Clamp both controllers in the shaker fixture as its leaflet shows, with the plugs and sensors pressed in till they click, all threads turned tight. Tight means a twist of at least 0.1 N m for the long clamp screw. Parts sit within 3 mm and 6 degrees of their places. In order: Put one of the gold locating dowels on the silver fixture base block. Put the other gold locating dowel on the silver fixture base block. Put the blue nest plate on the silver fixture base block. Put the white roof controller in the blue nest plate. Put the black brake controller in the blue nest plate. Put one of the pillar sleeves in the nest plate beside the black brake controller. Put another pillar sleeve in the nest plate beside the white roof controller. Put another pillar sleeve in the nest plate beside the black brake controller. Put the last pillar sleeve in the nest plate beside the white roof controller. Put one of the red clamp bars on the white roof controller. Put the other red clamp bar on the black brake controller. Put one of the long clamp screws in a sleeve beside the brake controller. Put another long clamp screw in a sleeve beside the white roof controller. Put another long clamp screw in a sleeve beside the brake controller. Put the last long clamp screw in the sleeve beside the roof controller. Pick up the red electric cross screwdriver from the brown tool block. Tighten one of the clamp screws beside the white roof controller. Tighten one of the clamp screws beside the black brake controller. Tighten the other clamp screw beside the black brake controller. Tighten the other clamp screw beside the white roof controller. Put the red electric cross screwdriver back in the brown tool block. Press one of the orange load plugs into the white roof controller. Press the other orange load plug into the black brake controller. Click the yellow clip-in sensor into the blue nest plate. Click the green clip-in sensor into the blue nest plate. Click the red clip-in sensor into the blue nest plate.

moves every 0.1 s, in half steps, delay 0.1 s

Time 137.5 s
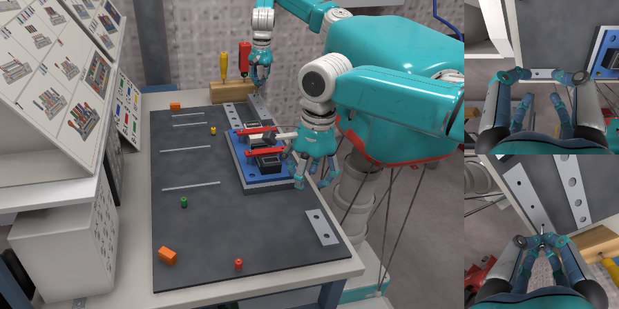C537 R519623525499600499452500588000t500495622i506500623m500508623r494500623e535558595 L533609376500600500417500555045t500529623i529500623m500471623r471500623e589552330

R509486414502438499500t500509494
R512494407500436500500
R513498406498434501500
R513498406498434501500
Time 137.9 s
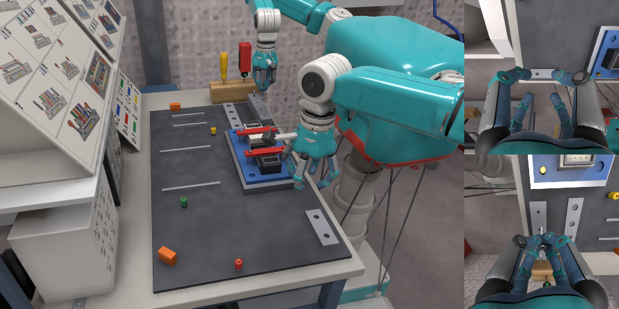C537 R522619504500600500415500553000t500495622i506500623m500508623r494500623e521557579 L533609376500600500417500555045t500529623i529500623m500471623r471500623e589552330

R514498403499434498500e453504398
R514498403499434498500
R513498406498436501500
R513498406498436501500
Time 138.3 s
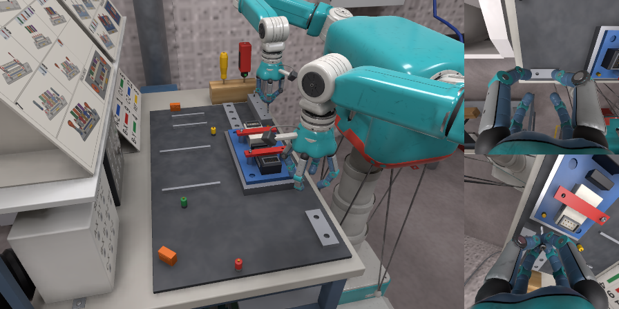C537 R525620482500600500400500505000t500495622i506500623m500508623r494500623e510558556 L533609376500600500417500555045t500529623i529500623m500471623r471500623e589552330

R513498406500434500500
R513498406500434500500
R513498406498436501500
R513498409498436501500
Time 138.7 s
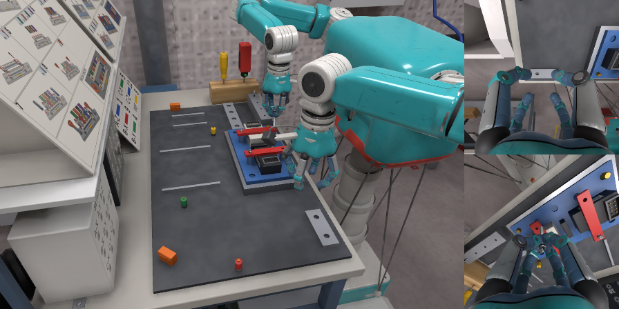C537 R527620461500600500410500456000t500495622i507500623m500508623r494500623e506561533 L533609376500600500417500555045t500529623i529500623m500471623r471500623e589552330

R514498411498436501500e515502412
R512498422498446501500t500509495i483501489m500482488r517501489e518502423
R509496441500458500500i483501489r517501489
R506496464499474498500i483501489r517501489
